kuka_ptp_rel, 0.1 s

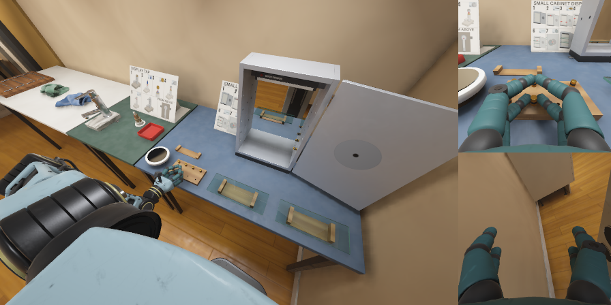R joints -10 5 -34 34 18 -87 -51, -76 -238 616, -89 -22 -40, -1 89 -46, 112, tips 19 -66 131, 19 66 131, -19 66 131, -19 -66 131. L joints -15 76 -59 92 95 65 73, 364 468 851, 98 9 -17, 9 -100 0, 0, tips 19 7 130, 19 -6 130, -19 -13 132, -19 11 132. Torso joints 782. Base. Camera 118 41 1478, 57 32 -76, 50 -87 0

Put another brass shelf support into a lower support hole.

L: PTP_REL {A1 -0.27, A2 1.34, A3 0.19, A4 1.97, A5 0.99, A6 0.36, A7 -1.13}
